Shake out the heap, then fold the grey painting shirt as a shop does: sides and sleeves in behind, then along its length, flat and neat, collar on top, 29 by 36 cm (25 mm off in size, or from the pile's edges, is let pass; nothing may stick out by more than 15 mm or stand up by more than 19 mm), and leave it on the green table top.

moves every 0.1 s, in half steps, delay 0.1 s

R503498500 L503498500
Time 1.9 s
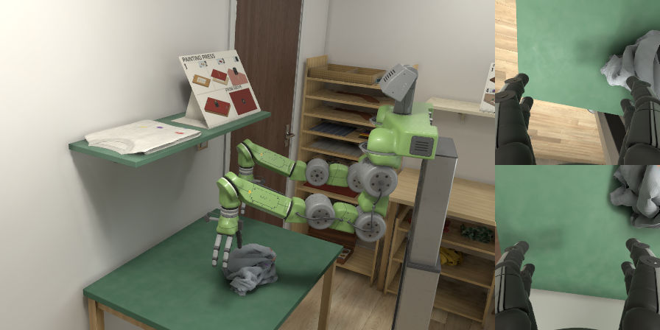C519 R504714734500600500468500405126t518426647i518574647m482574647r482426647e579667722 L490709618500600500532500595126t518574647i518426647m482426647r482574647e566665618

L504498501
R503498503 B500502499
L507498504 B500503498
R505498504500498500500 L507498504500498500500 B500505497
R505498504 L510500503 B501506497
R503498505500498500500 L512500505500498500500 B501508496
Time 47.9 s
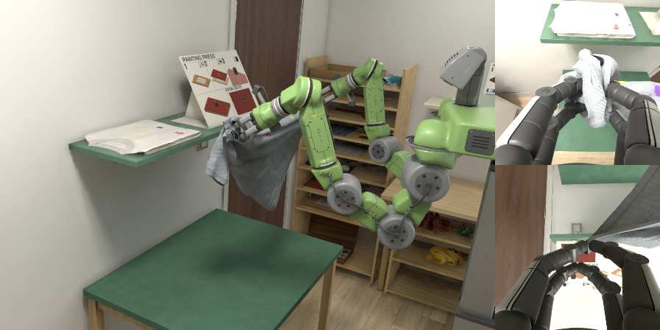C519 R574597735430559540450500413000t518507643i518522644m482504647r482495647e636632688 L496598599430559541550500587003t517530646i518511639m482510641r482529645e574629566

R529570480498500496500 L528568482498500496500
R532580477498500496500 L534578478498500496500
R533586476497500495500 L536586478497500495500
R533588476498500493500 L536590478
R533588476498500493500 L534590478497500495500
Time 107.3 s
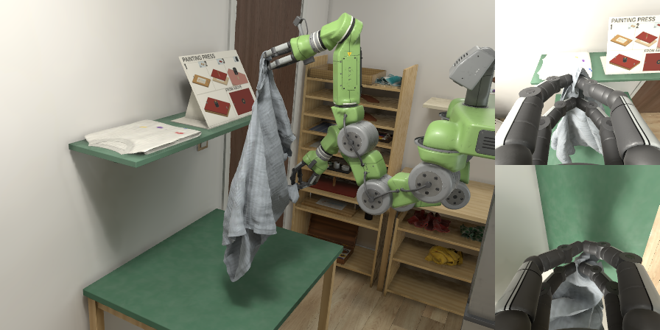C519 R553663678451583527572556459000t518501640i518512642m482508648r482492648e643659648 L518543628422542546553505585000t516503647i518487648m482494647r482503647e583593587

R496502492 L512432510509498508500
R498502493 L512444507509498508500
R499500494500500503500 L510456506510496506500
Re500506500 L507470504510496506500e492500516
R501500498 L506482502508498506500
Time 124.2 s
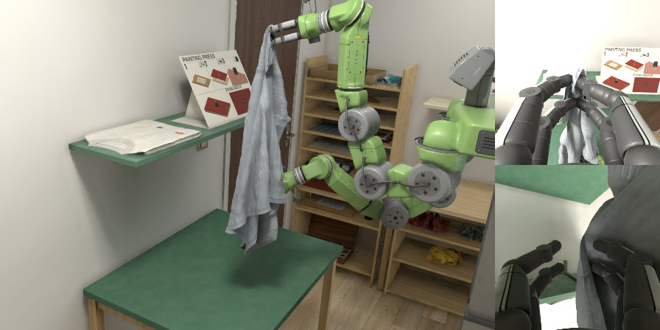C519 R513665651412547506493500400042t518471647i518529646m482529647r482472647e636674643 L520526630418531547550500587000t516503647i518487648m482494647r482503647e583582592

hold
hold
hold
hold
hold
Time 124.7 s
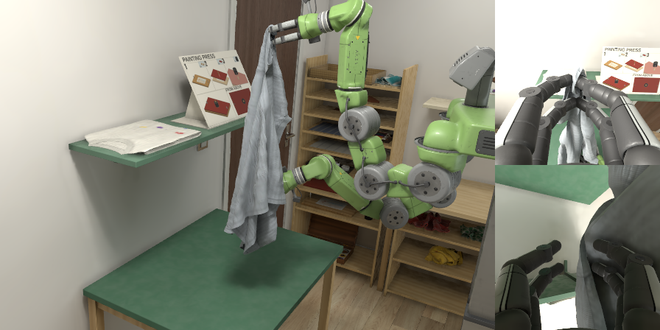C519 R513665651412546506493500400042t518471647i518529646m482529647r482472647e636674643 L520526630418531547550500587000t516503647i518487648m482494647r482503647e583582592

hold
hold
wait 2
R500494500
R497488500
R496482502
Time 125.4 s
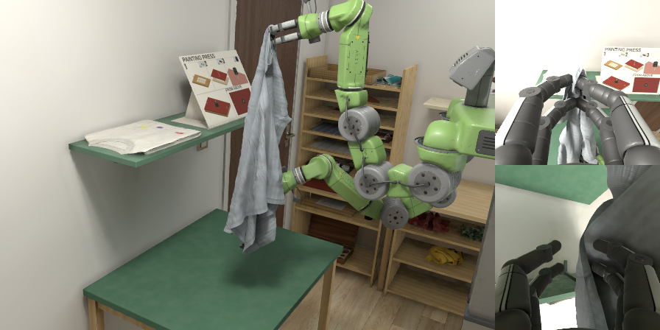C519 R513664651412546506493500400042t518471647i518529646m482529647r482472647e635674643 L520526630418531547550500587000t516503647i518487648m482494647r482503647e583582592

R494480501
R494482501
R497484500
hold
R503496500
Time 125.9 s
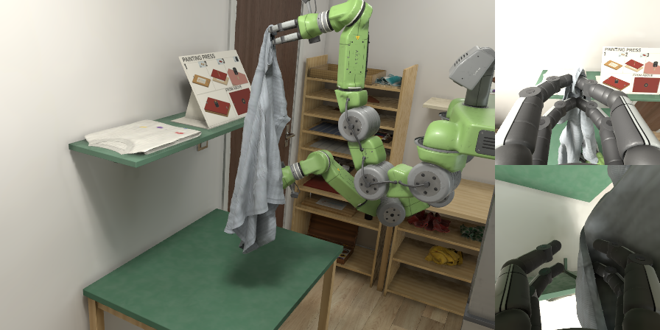C519 R511660651412547506493500400042t518471647i518529646m482529647r482472647e633672643 L520526630418531547550500587000t516503647i518487648m482494647r482503647e583582592

R503498500
hold
hold
hold
hold
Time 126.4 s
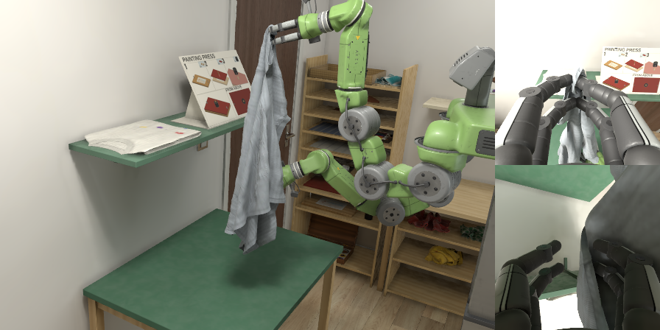C519 R511660651412547506493500400042t518471647i518529646m482529647r482472647e632671643 L520526630418531547550500587000t516503647i518487648m482494647r482503647e583582592

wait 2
Rt500501500i500499500m500499500r500501500
Rt500505500i500495500m500495500r500505500
hold
Rt500505500i500495500m500495500r500505500
Rt500505500i500495500m500495500r500505500
Rt500505500i500495500m500495500r500505500
Rt500505500i500495500m500495500r500505500
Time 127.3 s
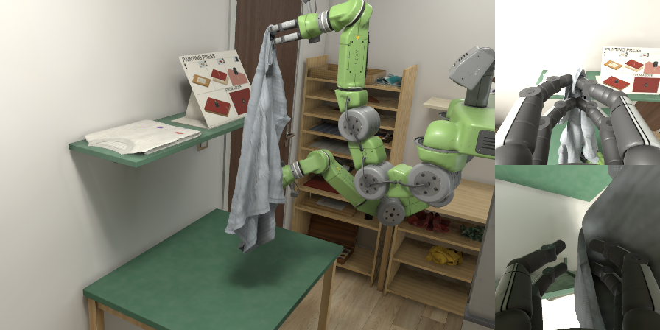C519 R511660651412547506493500400028t518479647i518522646m482522647r482478647e632671643 L520526630418531547550500587000t516503647i518487648m482494647r482503647e583582592

Rt500505500i500495500m500495500r500505500
Rt500505500i500495500m500495500r500505500
Rt500505500i500495500m500495500r500505500
Rt500505500i500495500m500494500r500505500
Rt500505500i500495500m500494500r500505500
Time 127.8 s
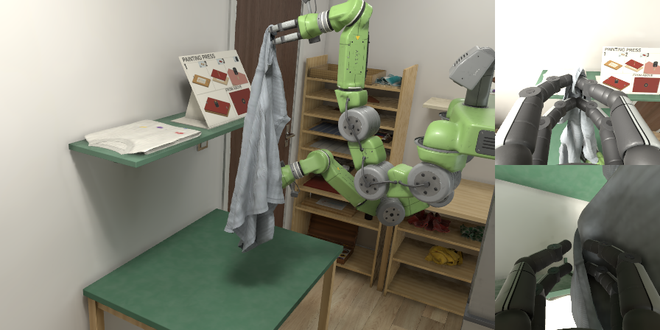C519 R511660651412546506493500400012t518487647i518515646m482514647r482486647e632671643 L520526630418531547550500587000t516503647i518487648m482494647r482503647e583582592

Rt500505500i500495500m500494500r500505500
Rt500505500i500495500m500494500r500505500
Rt500505500i500495500m500494500r500505500
Rt500505500i500495500m500494500r500506500
Rt500505500i500495500m500493499r500507499
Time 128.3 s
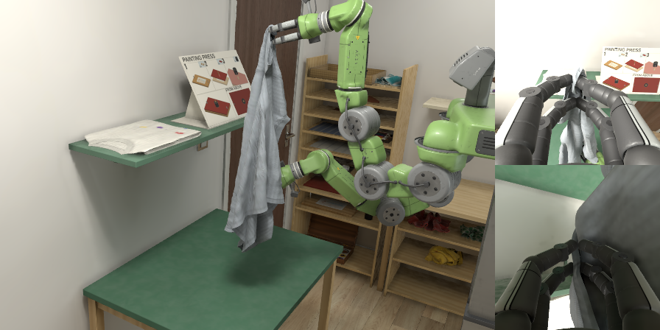C519 R511660651412546506493500400000t518494647i518509647m482508647r482491647e632671643 L520526630418531547550500587000t516503647i518487648m482494647r482503647e583582592

Rt500506500i500494500m500492499r500508499
Rt500505499i500493499m500495498r500504498
Rt500505497i500493497m500491496r500509496
Rt500515492i500479489m500477488r500523489
Rt500525485i500465478m500463477r500537478
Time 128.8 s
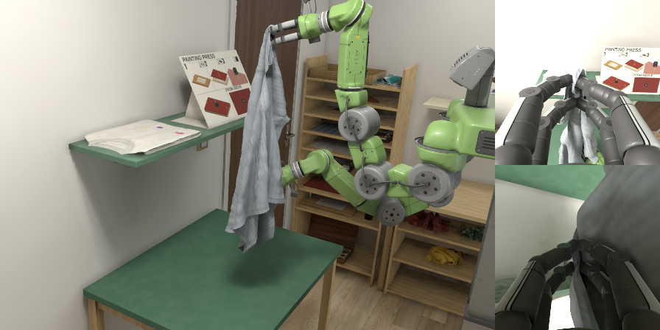C519 R511660651412546506493500400000t518497647i518507648m482507649r482491649e632671643 L520526630418531547550500587000t516503647i518487648m482494647r482503647e583582592

Rt500534476i500455463m500452461r500548462
Ri500455463r500548462
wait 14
R506496505511500493500 L503500497
R512492510520498488500 L502504494498500499500
R519484518526498488500 L501508490
R524482528526500488500 L497514487500500497500
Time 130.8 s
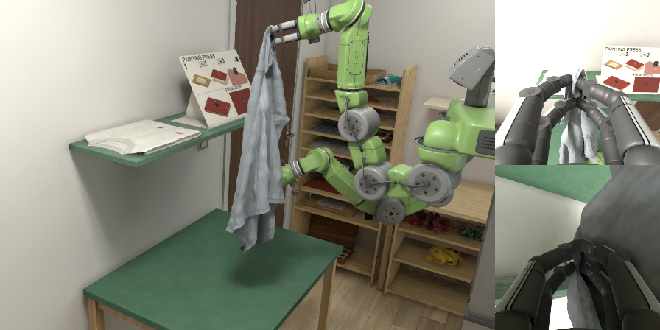C519 R512659652414550509494507400000t518498647i518507648m482507649r482491648e631670643 L520527630418532547550500587000t516503647i518487648m482494647r482503647e583582591

R530476538526500488500 L496518483500500497500
R538472545527500486500 L494522482497500497500
R543468551527500486500 L494526479497500497500
R545464556526500488500 L492530478
R546462557526500488500 L491530477500500497500
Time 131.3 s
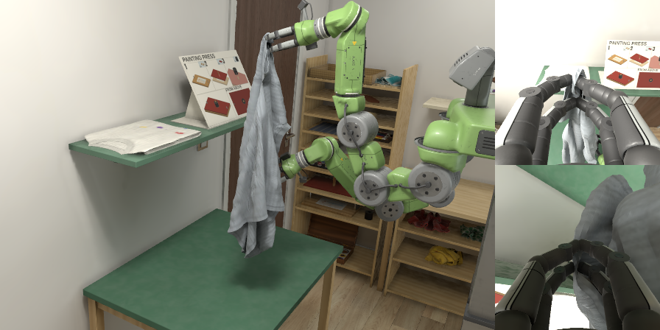C519 R520654663419555521497532405000t518498647i518507648m482507648r482491648e631667644 L517533626419534547550500587000t516503647i518487648m482494647r482503647e582586588

R548462558526500488500 L491532477
R546460557527500486500 L491534477498500496500
R545460553526500485500 L491534477
R541460547524500486500 L491532480
R539460543526498488500 L493532481498500499500
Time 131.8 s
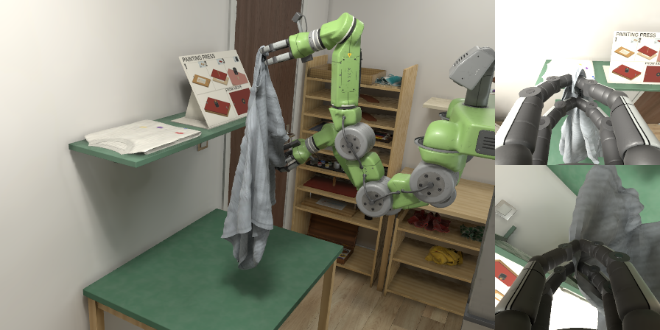C519 R533643680426558535503555417000t518498647i518507648m482506648r482492648e632662648 L514543619419537547550500587000t516503647i518487648m482494647r482503647e579596581

R538458539522494490500 L491536482498500496500
R537454536518492491500 L491538482497500495500
R539448538515490492500 L491542482497500495500e489532488
R539442538515488492500 L491546482497500495500
R539436538515488492500 L490550481
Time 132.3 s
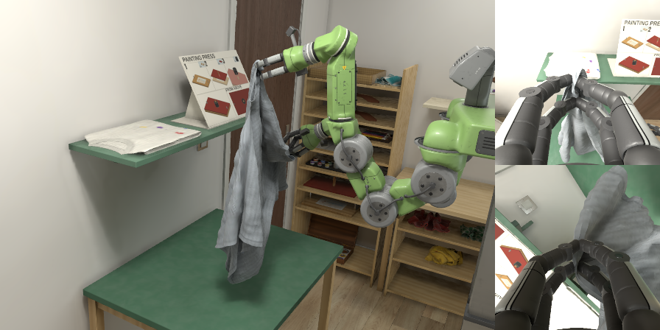C519 R541632689429557541513568427000t518498647i518507648m482506648r482492648e632657652 L511552615421540546550500587000t516503647i518487648m482494647r482503647e578602578

R540434539515488492500 L488554480497500495500
R542430537515488492500 L488556480497500495500
R543428536515488492500 L488556480497500495500
R541428535516490490500 L488556480
R539428535516490490500 L488554483498500496500
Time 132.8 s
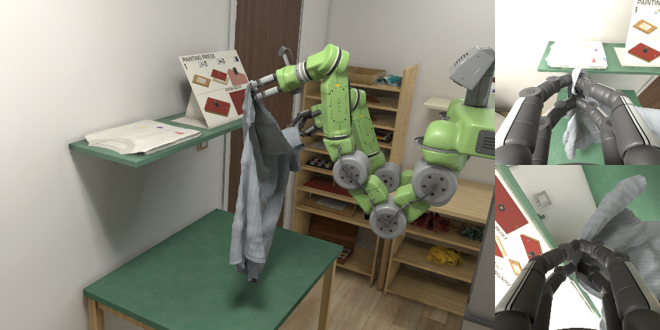C519 R552613701429557540527576441000t518498647i518507648m482506648r482492648e632643661 L506569609423545545550500587000t516503647i518487648m482494647r482503647e578615572

R536430532515488492500 L490554484497500495500e495540491
R534436528515488492500 L490552484497500495500
R531442526515488492500 L492546485497500495500
R529446522515488492500 L493542486497500495500
R526454519516488493500 L495534488497500495500
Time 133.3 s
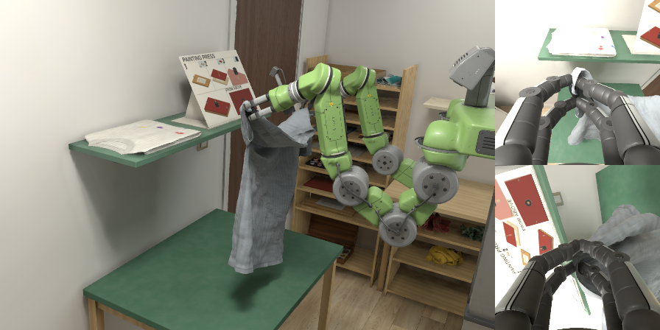C519 R560596709429558541540580455000t518498647i518507648m482506648r482492648e633629667 L503583605425549544550500587000t516503647i518487648m482494647r482503647e578624569

R521462515516488493500 L495528491497500495500
R515472510515488492500 L498518493497498495500
R510480506514490493500 L499512494
R506492502508494496500 L501504498498500499500
hold
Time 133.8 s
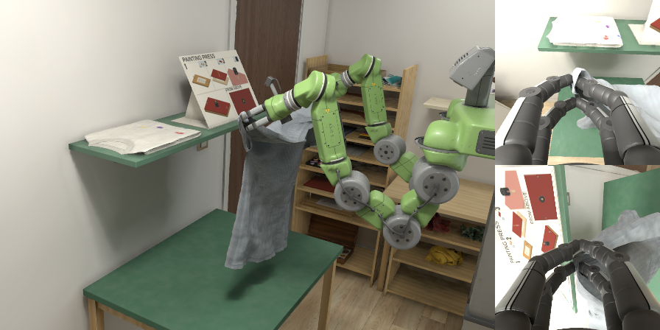C519 R564589712429558541549582470000t518498647i518507648m482506648r482492648e634623669 L502589603426553542550500587000t516503647i518487648m482494647r482503647e578626568

R504498498 L504498498
R504498498500500500500
hold
hold
hold
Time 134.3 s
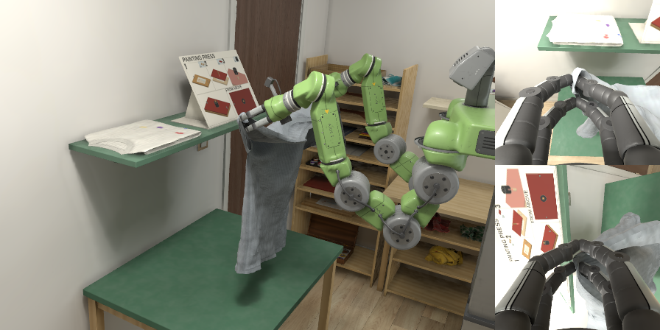C519 R564589712429558541550582471000t518498647i518507648m482506648r482492648e634623669 L502589603426553542550500587000t516503647i518487648m482494647r482503647e578626568

hold
hold
hold
hold
hold
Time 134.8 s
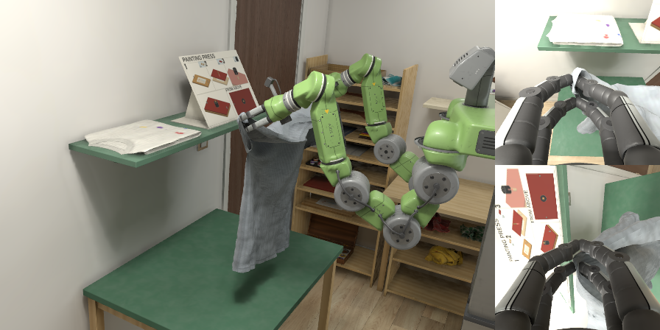C519 R564589712429558541550582471000t518498647i518507648m482506648r482492648e634623669 L502589603426553542550500587000t516503647i518487648m482494647r482503647e578626568

hold
hold
hold
hold
hold
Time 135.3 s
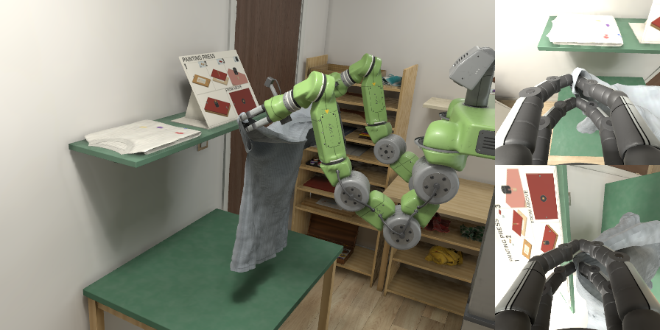C519 R564589712429558541550582471000t518498647i518507648m482506648r482492648e634623669 L502589603426553542550500587000t516503647i518487648m482494647r482503647e578626568

hold
hold
hold
hold
hold
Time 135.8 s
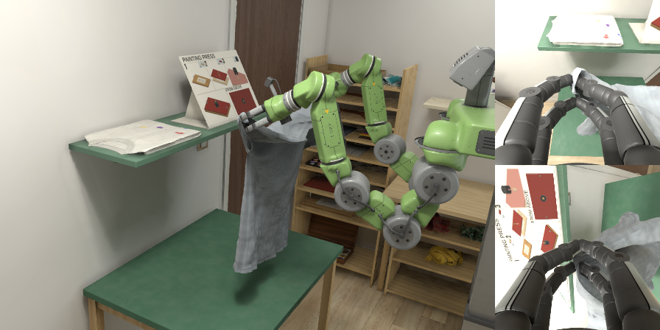C519 R564589712429558541550582471000t518498647i518507648m482506648r482492648e634623669 L502589603426553542550500587000t516503647i518487648m482494647r482503647e578626568

hold
hold
hold
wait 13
R508482496505500507500 L507482495503500505500
R514462496507500514500 L510462491507500511500
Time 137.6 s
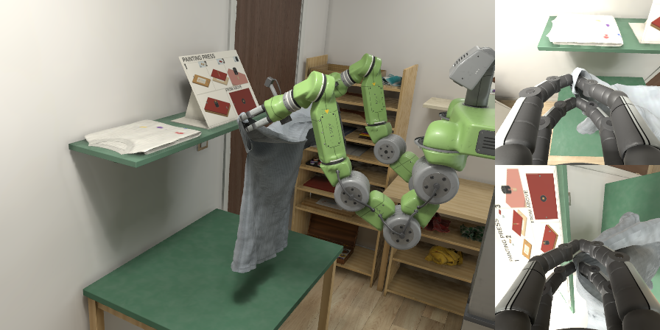C519 R564588712428556542549583472000t518498647i518507648m482506648r482492648e634624669 L502588603426552543550500587000t516503647i518487648m482494647r482503647e578626568

R522438492508500515500e490490512 L516438484508500512500e480482496
R526420491510500516500e487488513 L521420481508500512500e475466495
R526412488510500516500 L521410478507500514500
R525414489508500515500 L519414480507500514500
R522432492508500515500 L517430483508500512500
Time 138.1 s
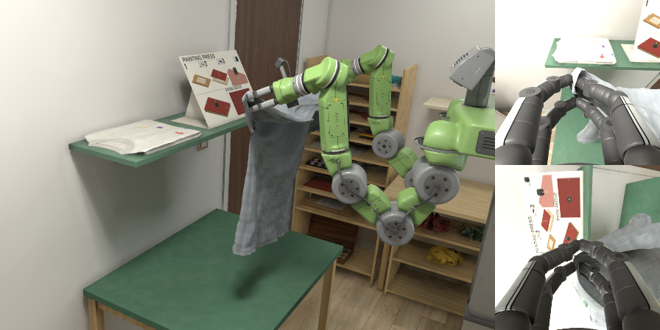C519 R569570710422543545537590479000t518498647i518507648m482506648r482492648e632619672 L505570599421542545550500587000t516503647i518487648m482494647r482503647e575619566

R518464494508500515500 L513462487508500512500
R510548498505498509500 L508548494
R503630500 L504630498
R502662501 L502662501
R504560498 L503560500
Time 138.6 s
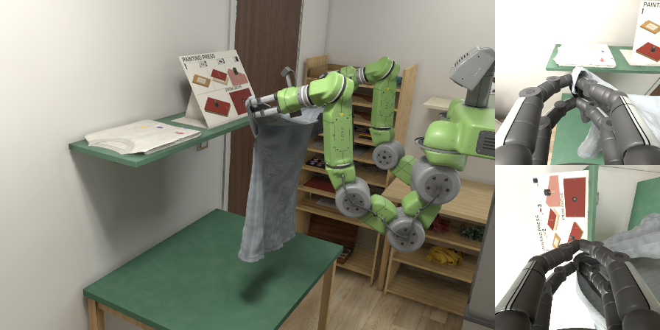C519 R571584709418534546530594483000t518498647i518507648m482506648r482492648e636638670 L507584597419534547550500587000t516503647i518487648m482494647r482503647e581636563

R504422498500500500500 L504424498
R504336498 L504338498
R503412497 L504414498
R505550497 L504550498
R504650498 L501650498
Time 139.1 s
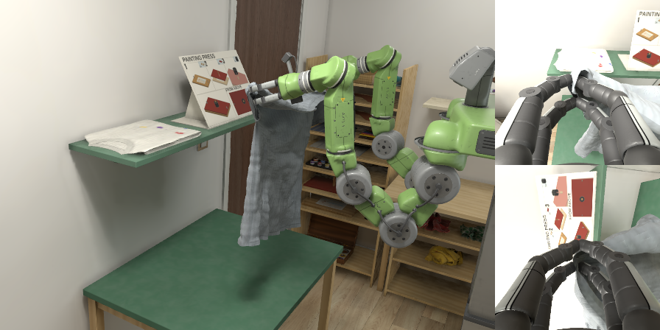C519 R571572709418535546530594483000t518498647i518507648m482506648r482492648e633626672 L507573597419535547550500587000t516503647i518487648m482494647r482503647e579624564

R506610499 L506608499
R506474499 L507474498
R503364500 L504364498
R504348498 L504348498
R508420494498500499500 L508420496e461432509
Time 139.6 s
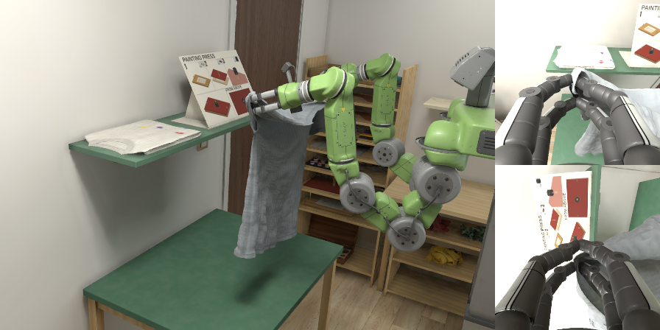C519 R571565709418535546530594483000t518498647i518507648m482506648r482492648e633619673 L507565598419535547550500586000t516503647i518487648m482494647r482503647e579617564

R515492492498500499500 L515492492498498499500
R523536488498500499500 L522536487
R533552483 L530554483498500499500
R538568480500500497500 L538568480
R539574478498500496500 L539574478498500496500
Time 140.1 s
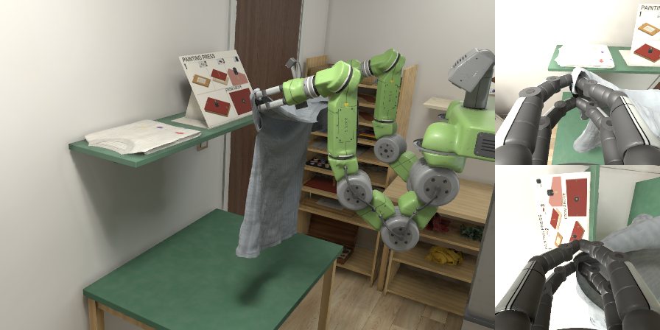C519 R576574706419536546532593482000t518498647i518507648m482506648r482492648e637627670 L512574594419536546550500587000t516503647i518487648m482494647r482503647e581626562

R538578480 L538578480
R534576481498500496500 L534576481498500496500
R528570485 L530570483497502495500
R524558486497500495500 L526560485
R520544488 L520544488498500496500
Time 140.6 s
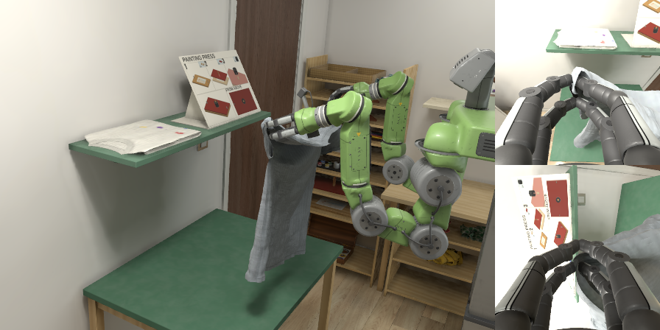C519 R584591702420538546534592481000t518498647i518507648m482506648r482492648e643641666 L520591590420539546550500587000t516503647i518487648m482494647r482503647e589640559

R515526492497500497500 L514526493
R508512496 L508510496
L503502500498500499500
hold
hold
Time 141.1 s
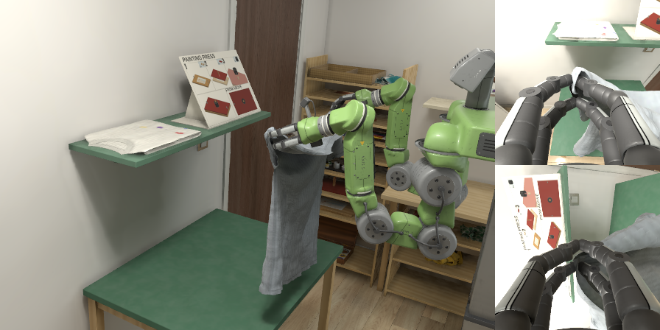C519 R586596700421541545535591480000t518498647i518507648m482506648r482492648e647646664 L522596589421541545550500587000t516503647i518487648m482494647r482503647e593644558

hold
hold
hold
hold
hold
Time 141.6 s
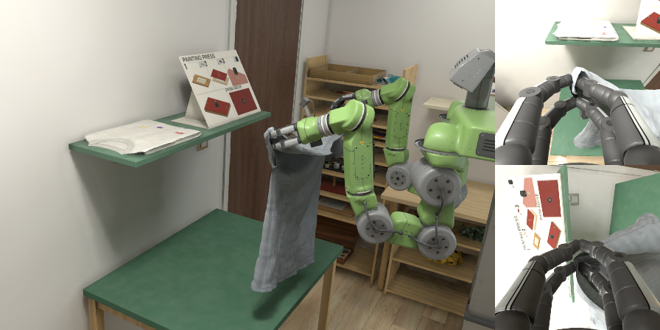C519 R586596700421541545535591480000t518498647i518507648m482506648r482492648e647646664 L522596589421541545550500587000t516503647i518487648m482494647r482503647e593644558

hold
hold
hold
hold
hold
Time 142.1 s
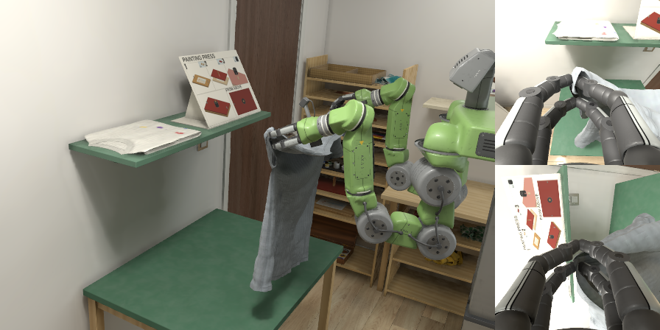C519 R586596700421541545535591480000t518498647i518507648m482506648r482492648e647646664 L522596589421541545550500587000t516503647i518487648m482494647r482503647e593644558

hold
hold
hold
hold
hold
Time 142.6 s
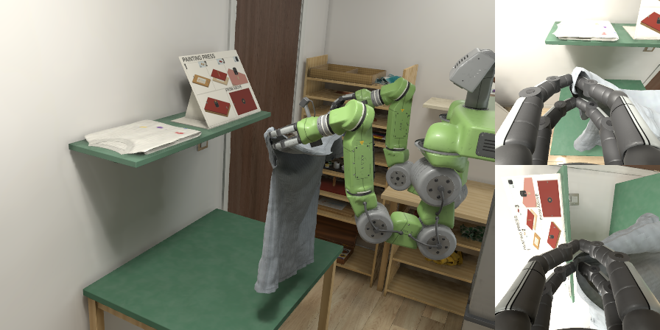C519 R586596700421541545535591480000t518498647i518507648m482506648r482492648e647646664 L522596589421541545550500587000t516503647i518487648m482494647r482503647e593644558

hold
B495500500
B482500500
B465500500
B454500500
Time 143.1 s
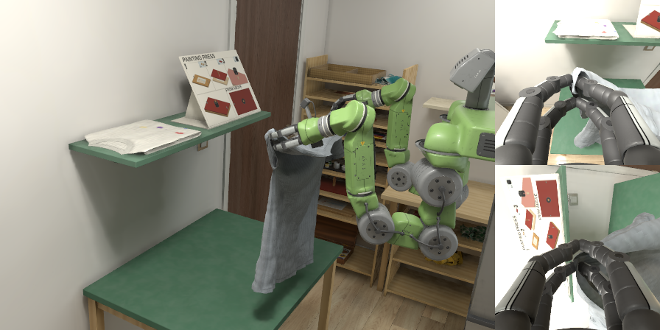C519 R589598698421542545536591479000t518498647i518507648m482506648r482492648e653646660 L525598587421542545550500587000t516503647i518487648m482494647r482503647e600644554

B451500500
B457500500
B470500500
B488500500
hold
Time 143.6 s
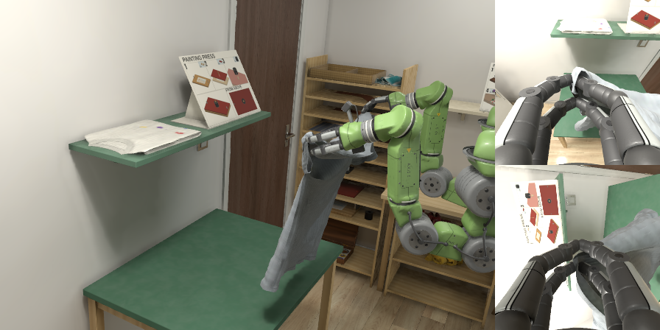C519 R613594685420539545534592480000t518498647i518507648m482506648r482492648e669646651 L549594573420540546550500587000t516503647i518487648m482494647r482503647e615644545

hold
hold
hold
hold
hold
